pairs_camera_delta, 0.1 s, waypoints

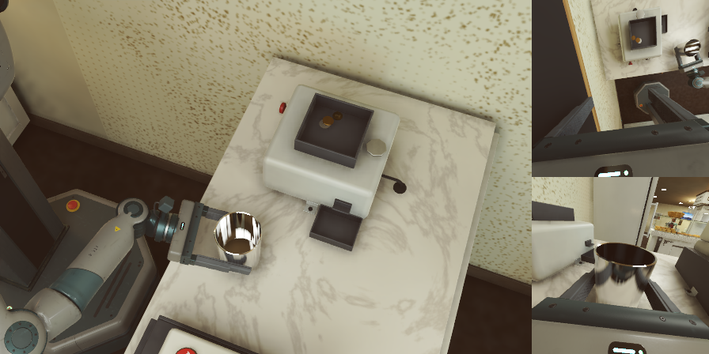R -36 153 1331, 96 25 11, -16 85 -50, 95. L 15 -481 1160, 0 50 87, -36 81 -47, 128. Camera 1282, 0 -50 -86

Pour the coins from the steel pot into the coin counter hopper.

R: position x=+0 y=+0 z=-1 grip=+33 | L: position x=+0 y=+0 z=+0 rotation rx=+0.0 ry=+0.1 rz=+0.0
